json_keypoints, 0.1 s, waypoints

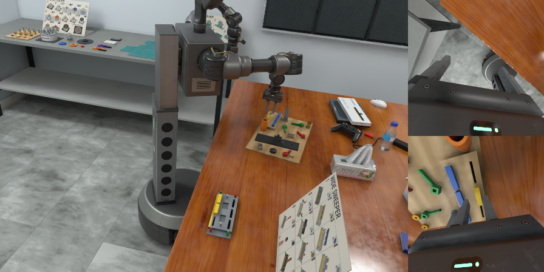R 498 -35 80, 0 -1 -100, -80 60 0, 30. L 401 477 191, 0 0 -100, 0 -100 0, 110. Base. Camera -354 -1650 975, 23 82 -53, 97 -23 7
{"right": {"points": [498.8, -34.2, 199.8, 518.1, -49.9, 79.8, 478.3, -19.9, 79.8]}, "left": {"points": [400.8, 477.6, 311.4, 400.9, 412.5, 191.5, 400.8, 542.5, 191.4]}, "base": [0.0, 0.0, 0.000]}

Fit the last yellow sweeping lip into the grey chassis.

{"right": {"points": [499.2, -25.9, 190.1, 519.2, -40.8, 70.1, 479.1, -11.1, 70.1]}, "left": {"points": [400.1, 476.6, 312.5, 400.1, 411.6, 192.5, 400.0, 541.6, 192.4]}, "base": [0.0, 0.0, 0.001]}
